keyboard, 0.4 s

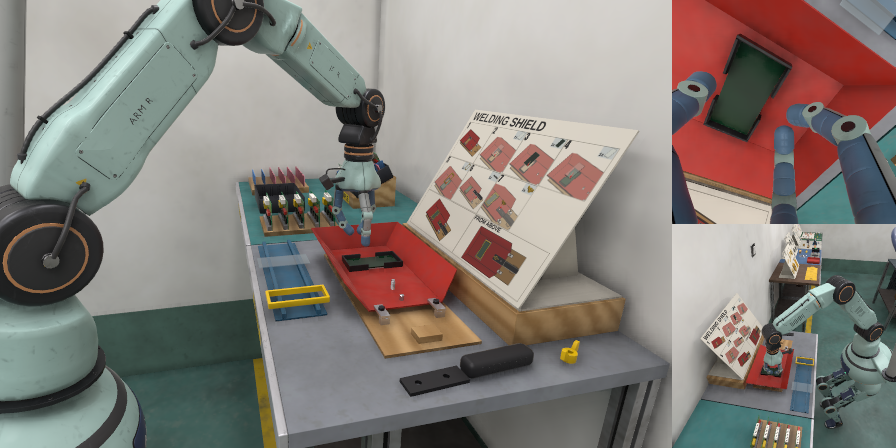R 46 305 882, -1 100 -1, -25 1 97, 46, tips 0 -67 146, 10 6 147, -13 7 148. Base. Camera 390, 0 32 95, 100 -1 0

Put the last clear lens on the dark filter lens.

> a96 r5 w9 l1 x2
